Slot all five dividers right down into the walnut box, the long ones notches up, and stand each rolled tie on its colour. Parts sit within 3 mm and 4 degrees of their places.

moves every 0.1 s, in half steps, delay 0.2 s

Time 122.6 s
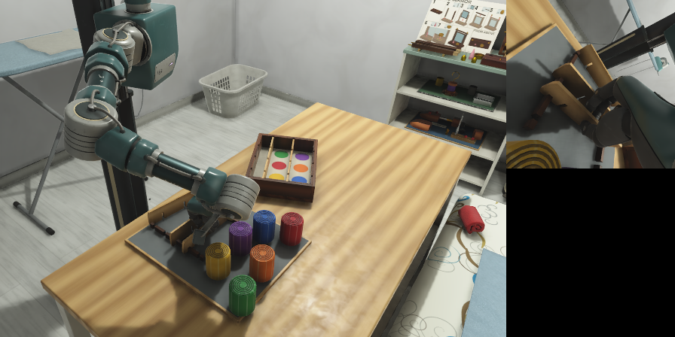C535 R476661424511594531420490559001t516540623i522555623m504555622r490540566l479539559e421594421

Ri499490495
hold
hold
R500498504501500502500
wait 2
R497498503
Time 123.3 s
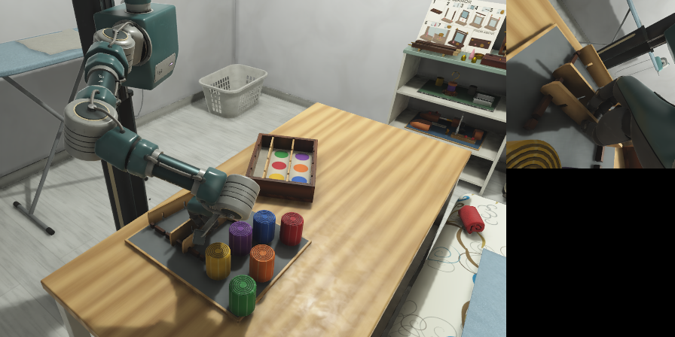C535 R476661424511594531420491559000t516540623i521555622m503554621r490540566l479539559e422594421

R497496503
R497490503
R499478503
R499450503
R501426506498502501500e488472497
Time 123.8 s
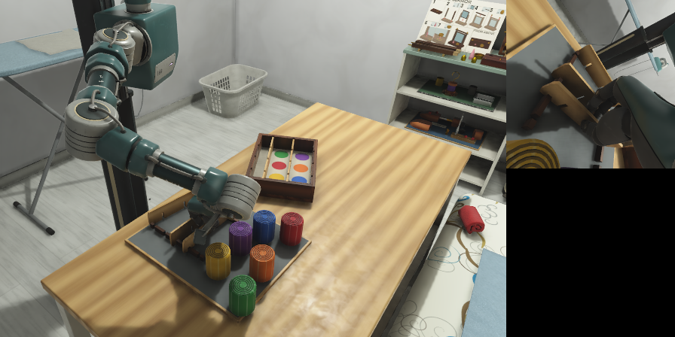C535 R477660425511594531420490559000t516540623i521555622m503554621r490540566l479539559e422594421

R509422520496506500500
R521434539496512502500
R542460569493522503500
R558482597491532504500
R569496616490538502500
